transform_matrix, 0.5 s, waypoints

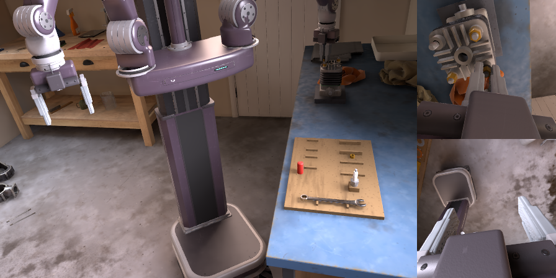R 300 -405 366, 0 0 -100, 0 -100 0, 94. L -35 633 173, 0 0 -100, -89 -46 0, 12. Base. Camera 1156 -324 706, -82 26 -51, 37 92 -13
right matrix: 1.000 0.000 -0.001 0.300 0.000 -1.000 0.000 -0.405 -0.001 0.000 -1.000 0.366; gripper: 0.094
left matrix: 0.457 -0.890 -0.002 -0.035 -0.890 -0.457 -0.005 0.633 0.003 0.004 -1.000 0.173; gripper: 0.012
base: 0.000 0.000 0.000

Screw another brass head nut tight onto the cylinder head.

right matrix: 1.000 0.000 -0.001 0.300 0.000 -1.000 0.001 -0.405 -0.001 -0.001 -1.000 0.366
left matrix: 0.998 0.059 0.003 -0.035 0.059 -0.998 -0.004 0.633 0.003 0.004 -1.000 0.173; gripper: 0.027
